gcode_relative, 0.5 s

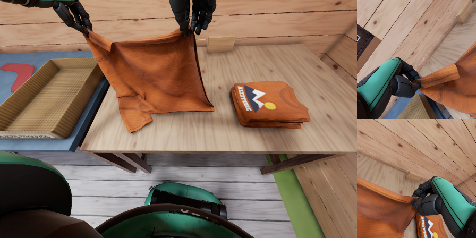R 499 68 1091, 27 -1 -96, 95 -16 27, 0, tips 17 46 122, 22 60 126, 4 56 124, -12 53 122, -27 55 109. L 559 424 1055, 29 10 -95, -95 17 -27, 0, tips 16 -46 122, 19 -59 125, 4 -56 125, -12 -53 121, -28 -55 109. Base. Head 11 46. Camera 161 16 1219, 53 14 -84, 20 -98 -4

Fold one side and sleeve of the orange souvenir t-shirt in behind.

T1 G91 G1 X18.0 Y3.6 Z-11.5 A-3.4 B-0.6 C-4.5 S0.0
T2 G91 G1 X36.8 Y-2.3 Z-31.9 A-3.3 B-0.9 C-4.6 S0.0
